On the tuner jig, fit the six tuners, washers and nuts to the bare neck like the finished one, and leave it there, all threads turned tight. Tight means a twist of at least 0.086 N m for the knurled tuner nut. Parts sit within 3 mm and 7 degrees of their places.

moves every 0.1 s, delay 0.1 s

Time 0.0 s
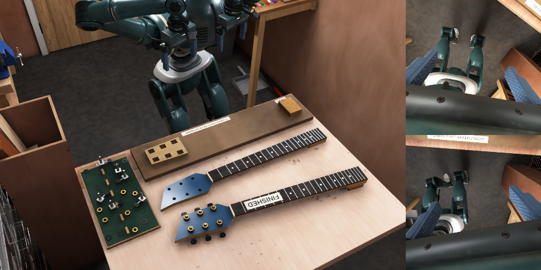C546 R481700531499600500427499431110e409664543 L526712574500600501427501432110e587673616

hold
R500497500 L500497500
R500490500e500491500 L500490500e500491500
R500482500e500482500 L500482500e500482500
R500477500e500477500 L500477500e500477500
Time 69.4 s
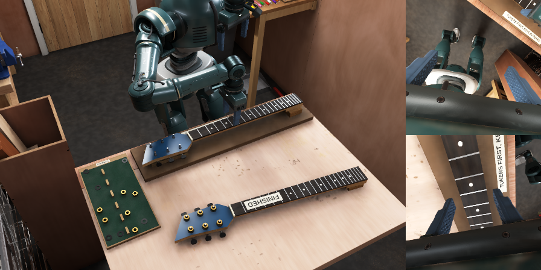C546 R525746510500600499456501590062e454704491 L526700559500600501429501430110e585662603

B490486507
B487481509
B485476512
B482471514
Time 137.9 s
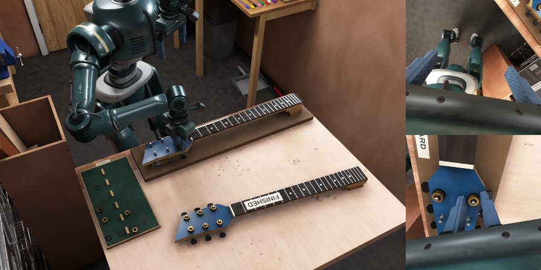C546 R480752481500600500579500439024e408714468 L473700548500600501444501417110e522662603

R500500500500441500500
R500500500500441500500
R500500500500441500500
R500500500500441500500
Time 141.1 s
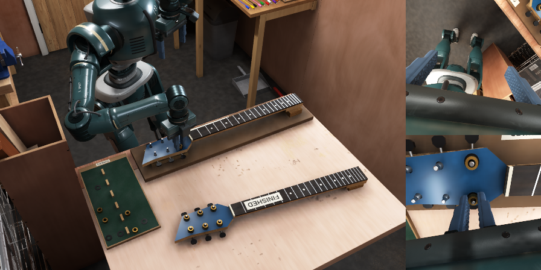C546 R480751480500600500583500556015e408713468 L473700548500600501444501417110e522662603

hold
hold
hold
hold
R500500500500505500500
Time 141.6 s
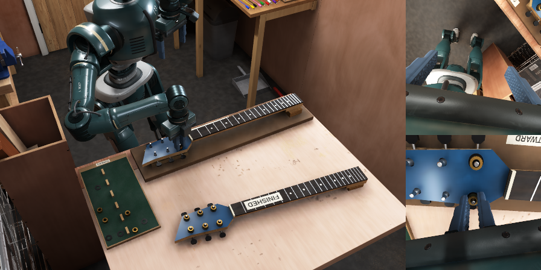C546 R480751480500600500573500568014e408713468 L473700548500600501444501417110e522662603

R500500500500509500500
R500500500500510500500
R500500500500509500500
R500500500500507500500
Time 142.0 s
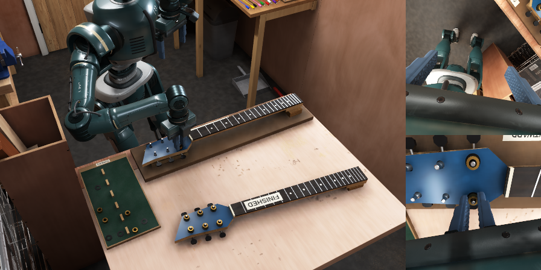C546 R480751480500600500579500561014e408713468 L473700548500600501444501417110e522662603

R500500500500505500500
R500500500500503500500
hold
hold
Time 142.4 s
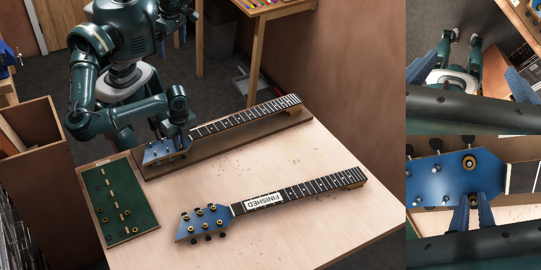C546 R480751480500600500583500555015e408713468 L473700548500600501444501417110e522662603

R500500500500501500510
hold
hold
hold
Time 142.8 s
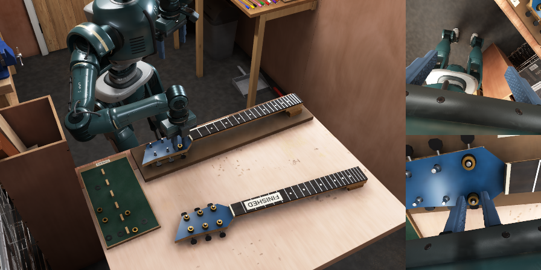C546 R480751480500600500584500555025e408713468 L473700548500600501444501417110e522662603

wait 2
R500493499
R499487496
R496484489500499500500
R493487482500499500507
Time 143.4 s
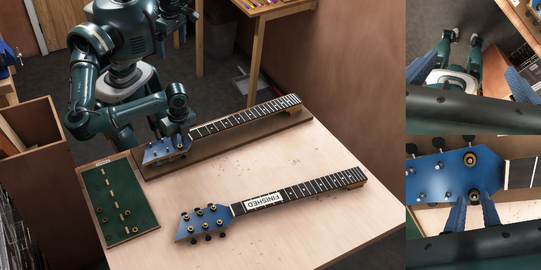C546 R480748479500600500584500555025e408712468 L473700548500600501444501417110e522662603

R489493473500498500500
R487498466500497500500
R484501458500495500500
R481501452500494500500
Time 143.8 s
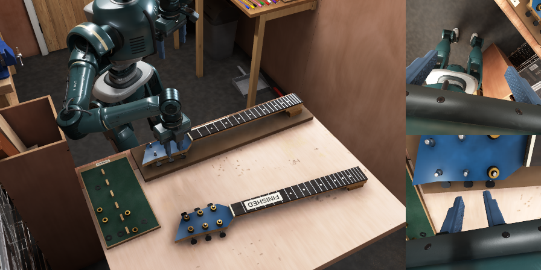C546 R475745467501600500582500558032e403710467 L473700548500600501444501417110e522662603

R480502449500494501500
R480501448500494501500
R480501448499493500500
R480501448499493500500
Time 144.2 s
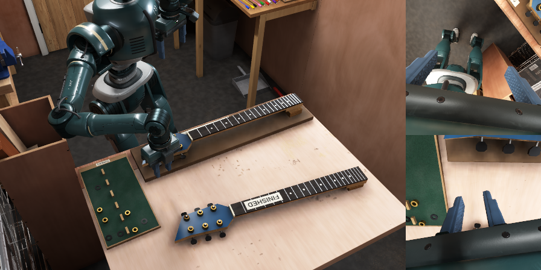C546 R467746446500600501576500565032e398708467 L473700548500600501444501417110e522662603

R481501451500494500500
R482501454500494500500
R484505459499495500500
R487510466499495500500
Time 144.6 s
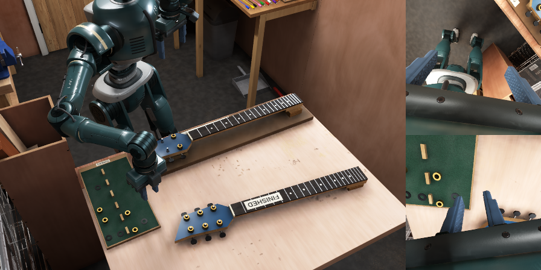C546 R459746425501600501570499571032e398706467 L473700548500600501444501417110e522662603

R491519475499496500500
R494526483499497500500
R497526491
R499520496500499500500
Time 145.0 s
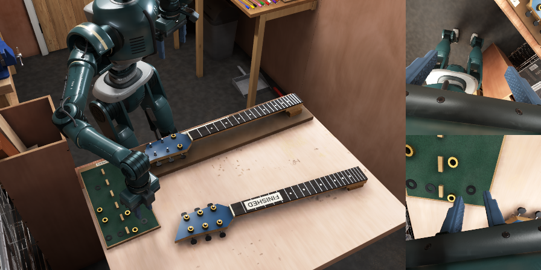C546 R455755416501600500566499575032e401708467 L473700548500600501444501417110e522662603

R500510499
hold
R500500500
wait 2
R500506500
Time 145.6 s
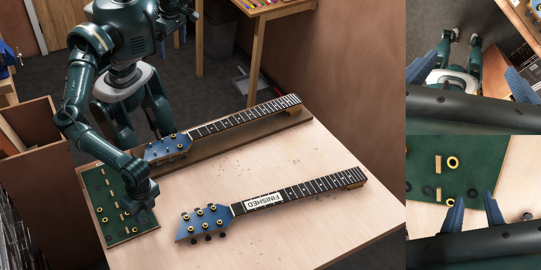C546 R455759415501600500566499575032e401709467 L473700548500600501444501417110e522662603

R499511500
R499513500
R500512500
R500508500
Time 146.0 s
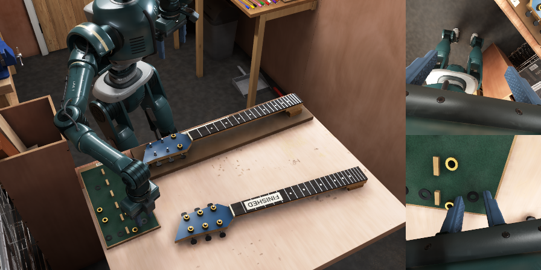C546 R455762415501600500566499575032e401711467 L473700548500600501444501417110e522662603

hold
R500502500500500501500
R500501500500500501478
hold
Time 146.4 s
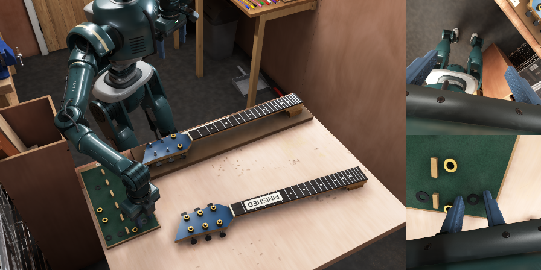C546 R455764415501600500566499575031e401711467 L473700548500600501444501417110e522662603

hold
hold
hold
hold
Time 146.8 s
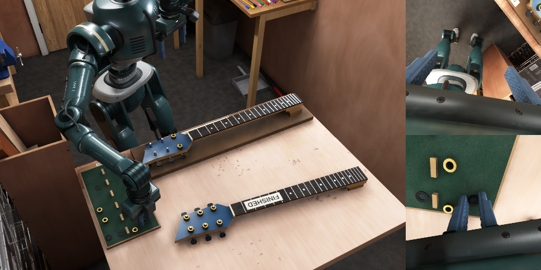C546 R455764415500600500566499575018e401711467 L473700548500600501444501417110e522662603

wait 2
R500494499
R500485500
R501472504
R501465509
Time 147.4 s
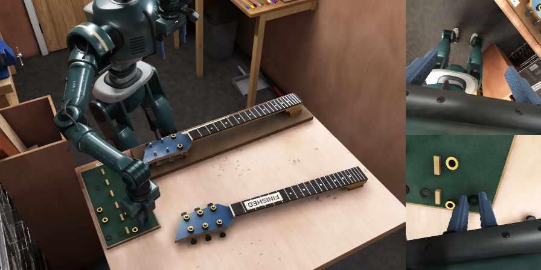C546 R455760415500600500566500575018e401710467 L473700548500600501444501417110e522662603

R503464519
R505471530500501500500
R505482539
R506492545
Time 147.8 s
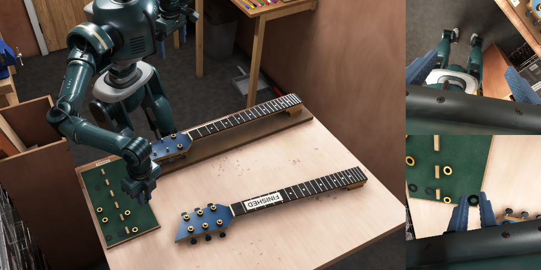C546 R456746425500600499567501575018e397706467 L473700548500600501444501417110e522662603

R507498550
R508500554
R508501557e490498501
R508501558501500499500
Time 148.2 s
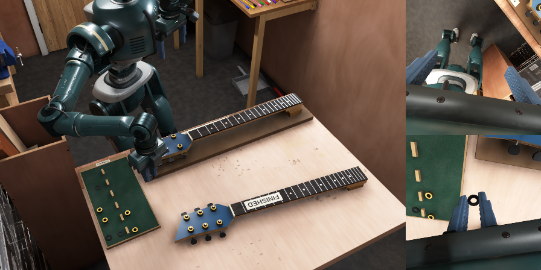C546 R459745446500600499567501575018e390707467 L473700548500600501444501417110e522662603

R508500558
R508500557
R508500553
R507501547
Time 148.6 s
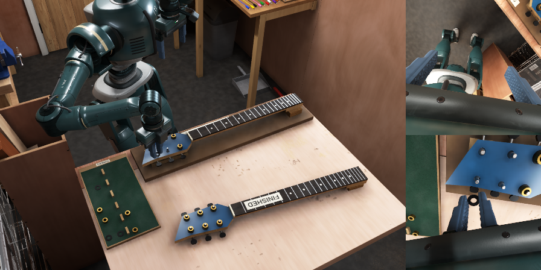C546 R462745470500600499567501575018e389707467 L473700548500600501444501417110e522662603

R505501537
R504501528
R503504521
R502506515
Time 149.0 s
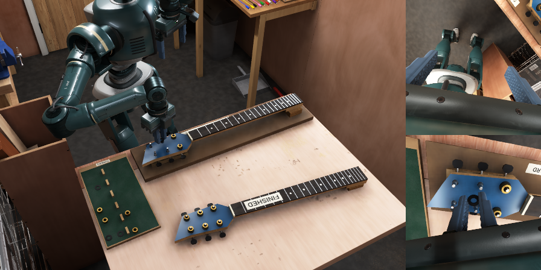C546 R464746484500600499567500575018e393708467 L473700548500600501444501417110e522662603

R501504508
hold
hold
hold
R500502500
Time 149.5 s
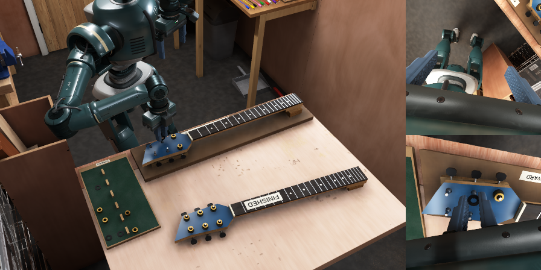C546 R464747487500600500567500575018e394709467 L473700548500600501444501417110e522662603

R499504501
R499505502
R499505501
R500506500
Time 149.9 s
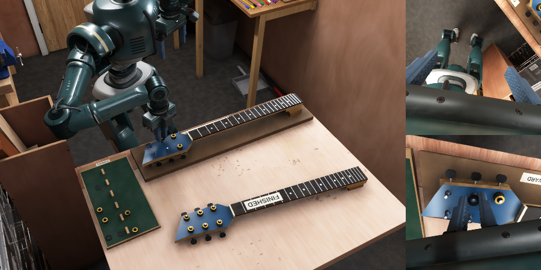C546 R464749488500600500566500575018e394710467 L473700548500600501444501417110e522662603

R500506500
R500506500
R500506500
R500506500
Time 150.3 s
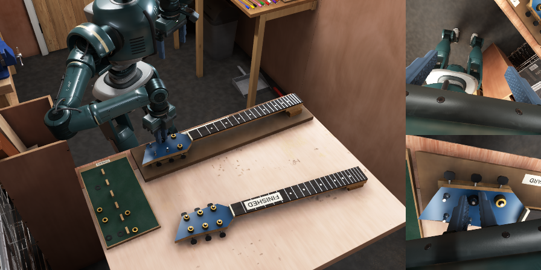C546 R464751488500600500567500575018e394710467 L473700548500600501444501417110e522662603

R500505500
R500504500
hold
hold
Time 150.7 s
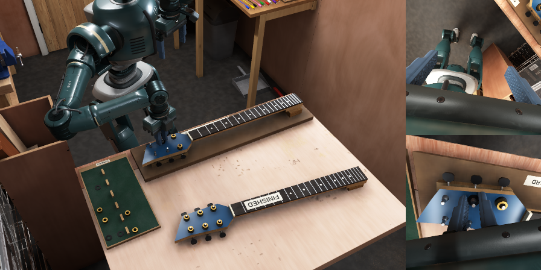C546 R464753488500600500567500575018e393711467 L473700548500600501444501417110e522662603

hold
R500500500501500500510
R500500500501500500508
hold
hold
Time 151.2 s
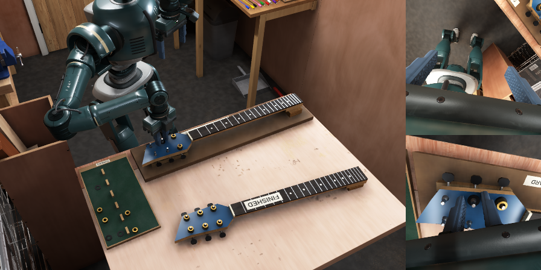C546 R464753488500600501567499575025e393711467 L473700548500600501444501417110e522662603

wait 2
R500493499
R499486497
R497482491500499500500
R495484485500497500503
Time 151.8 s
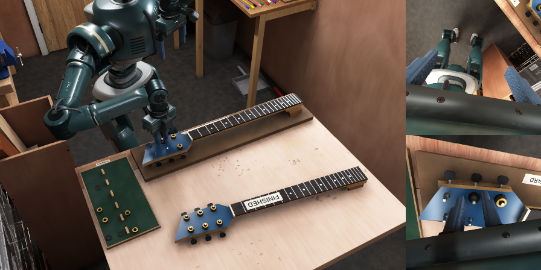C546 R464750487500600501567499575026e393710467 L473700548500600501444501417110e522662603

R492490476499492500500
R489497469500486500500
R486500460500478500500
R484501452500472500500
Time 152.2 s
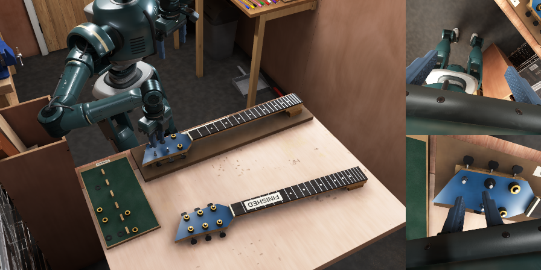C546 R461745478500600500558500582029e389708467 L473700548500600501444501417110e522662603

R482501447499469500500
R481502447499468500500
R481502447500468500500
R482501447500468500500
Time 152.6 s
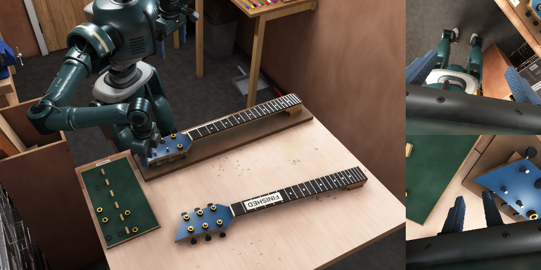C546 R454746457501600500519500598029e381706469 L473700548500600501444501417110e522662603

R482501448500468500500
R483501451499470500500
R485504457499473500500
R488508464499476500500
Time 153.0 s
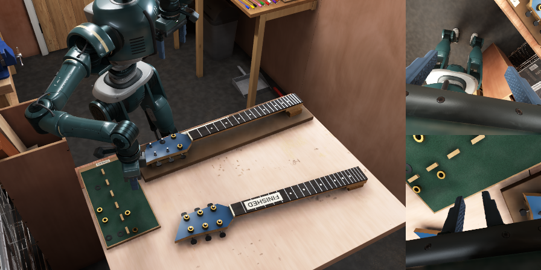C546 R446746435501600501475499597029e381705469 L473700548500600501444501417110e522662603

R491518472499480500500
R494525480500484500500
R497526489500491500500e502502500
R499520496499496500500
